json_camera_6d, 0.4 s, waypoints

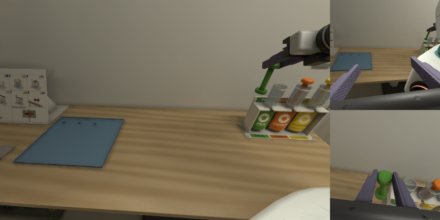R 375 -158 464, 4 -1 100, 100 3 -4, 36. L -277 124 -95, 24 -26 93, 96 -10 -28, 128. Base. Head -29 36. Camera 1369, 0 -81 -59
{"right": {"position": [0.375, -0.158, 0.464], "rotation": [0.025, -1.000, -0.009, 0.999, 0.025, -0.044], "gripper": 0.036}, "left": {"position": [-0.277, 0.124, -0.095], "rotation": [-0.168, -0.960, -0.223, 0.956, -0.103, -0.276], "gripper": 0.128}, "base": [0.000, 0.000, 0.000], "head": [-0.506, 0.627]}

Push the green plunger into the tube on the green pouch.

{"right": {"position": [0.480, -0.190, 0.461], "rotation": [0.127, -0.992, -0.028, 0.972, 0.130, -0.195], "gripper": 0.026}, "left": {"position": [-0.277, 0.124, -0.095], "rotation": [-0.168, -0.960, -0.223, 0.956, -0.103, -0.276], "gripper": 0.128}, "base": [0.000, 0.000, 0.000], "head": [-0.506, 0.627]}
